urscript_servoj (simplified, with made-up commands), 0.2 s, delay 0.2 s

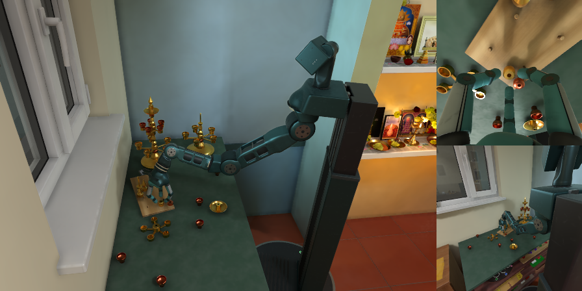R joints -11 49 61 24 -78 143, 651 160 57, 0 0 -100, -64 -77 0, 36, tips 0 -26 152, 23 13 153, -23 13 152. Torso joints 561. Base. Camera 184 1200 1019, 17 -84 -51, -98 -21 3
servoj([-0.1975, 0.8469, 1.0584, 0.4263, -1.3527, 2.4891])
rq_move(193)
set_thumb([0.000, -0.026, 0.152])
set_index([0.023, 0.013, 0.153])
set_middle([-0.023, 0.013, 0.152])
set_torso([0.561])
set_base([0.000, 0.000, 0.0000])

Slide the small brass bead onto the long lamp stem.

servoj([-0.1974, 0.8297, 0.9988, 0.4348, -1.2819, 2.4549])
rq_move(221)
set_thumb([0.000, -0.018, 0.152])
set_index([0.017, 0.009, 0.153])
set_middle([-0.015, 0.009, 0.152])
